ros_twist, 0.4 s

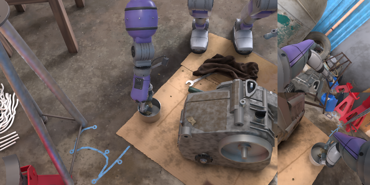R 414 -288 70, -6 17 -98, 95 -29 -11, 8, tips 18 32 106, 17 65 108, 6 45 64, -10 43 57. L 424 124 421, 73 -68 -9, -68 -72 -11, 96, tips 15 12 123, 21 -106 124, 4 -106 125, -13 -107 122. Camera 1080 -143 1110, -56 -15 -81, -12 99 -10

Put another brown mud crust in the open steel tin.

right_twist: {linear: {x: -0.001, y: 0.000, z: -0.006}, angular: {x: 0.00, y: 0.00, z: 0.00}}
right_gripper: {position: 0.004}
right_thumb: {thumb_x: -0.001, thumb_y: -0.009, thumb_z: 0.003}
right_index: {index_x: -0.001, index_y: 0.007, index_z: 0.003}
right_middle: {middle_x: 0.000, middle_y: -0.003, middle_z: 0.005}
right_ring: {ring_x: 0.000, ring_y: -0.003, ring_z: 0.001}
left_twist: {linear: {x: 0.000, y: 0.000, z: 0.000}, angular: {x: 0.00, y: 0.00, z: 0.00}}
left_gripper: {position: 0.096}
left_thumb: {thumb_x: 0.000, thumb_y: 0.000, thumb_z: 0.000}
left_index: {index_x: 0.000, index_y: 0.000, index_z: 0.000}
left_middle: {middle_x: 0.000, middle_y: 0.000, middle_z: 0.000}
left_ring: {ring_x: 0.000, ring_y: 0.000, ring_z: 0.000}
